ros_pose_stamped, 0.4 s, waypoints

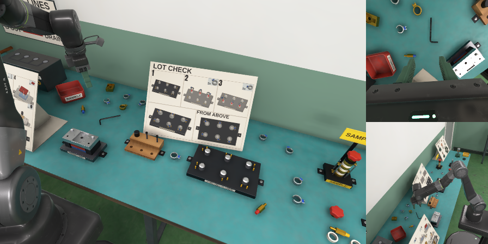R 559 187 201, 5 -5 -100, -66 -75 0, 50. Base. Camera -40 -415 716, 70 23 -68, 36 -93 5
pose: {position: {x: 0.5591, y: 0.1865, z: 0.2012}, orientation: {x: 0.934, y: -0.355, z: 0.031, w: 0.014}}
gripper: {position: 0.0500}
base: {forward: 0.0000, left: 0.0000, turn_left: 0.000}

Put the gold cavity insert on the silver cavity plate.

pose: {position: {x: 0.6655, y: 0.2257, z: 0.2014}, orientation: {x: 0.994, y: -0.093, z: 0.060, w: 0.005}}
base: {forward: 0.0002, left: 0.0006, turn_left: 0.000}
